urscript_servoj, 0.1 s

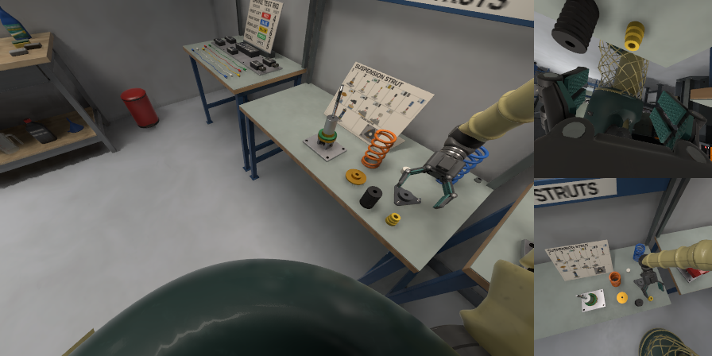R joints 138 27 -21 102 6 -83 9, 504 -462 146, -59 56 -58, -69 -72 1, 105. Torso joints 537. Base. Camera 127 4 660, 63 4 -77, 6 -100 0
servoj([2.4073, 0.4745, -0.3651, 1.7862, 0.0984, -1.4507, 0.1658])
rq_move(15)
set_torso([0.537])
set_base([0.000, 0.000, 0.0000])

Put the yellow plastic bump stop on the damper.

servoj([2.3796, 0.5226, -0.3847, 1.8048, 0.1534, -1.3804, 0.1856])
set_base([0.000, 0.000, -0.0003])
